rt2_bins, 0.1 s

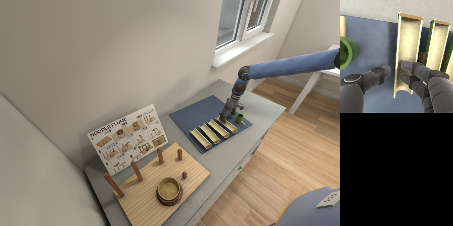R 663 -490 837, -3 32 -95, 17 94 31, 19, tips 0 -23 176, 15 20 178, -15 18 178. Base. Camera 279 275 1678, 59 -41 -69, -62 -78 -7

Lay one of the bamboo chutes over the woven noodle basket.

0 128 128 127 128 128 128 238 128 129 128 128 127 128 128 127 128 128 128 128
